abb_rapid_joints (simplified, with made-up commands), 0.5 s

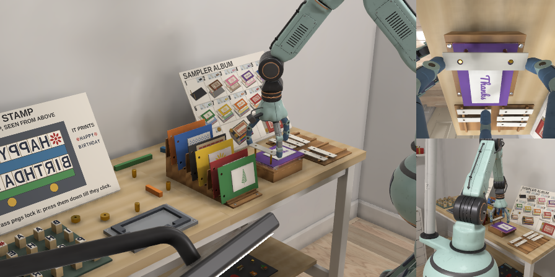R joints -17 27 111 -12 37 69, 423 115 92, -1 -9 -100, 74 -67 6, 116, tips 0 -68 147, 58 35 147, -55 31 147. Torso joints 276. Base. Camera -405 1675 821, 52 -77 -38, -82 -57 1
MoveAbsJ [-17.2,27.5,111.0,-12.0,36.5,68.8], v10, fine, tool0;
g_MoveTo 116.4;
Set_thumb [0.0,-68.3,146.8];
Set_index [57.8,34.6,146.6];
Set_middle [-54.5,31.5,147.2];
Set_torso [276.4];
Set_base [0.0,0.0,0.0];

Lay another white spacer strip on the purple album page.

MoveAbsJ [-17.2,28.3,111.0,-12.2,35.8,69.6], v20, fine, tool0;
g_MoveTo 98.7;
Set_thumb [0.0,-63.8,147.5];
Set_index [54.4,31.3,146.7];
Set_middle [-53.7,30.7,147.1];
Set_base [0.0,0.2,0.0];
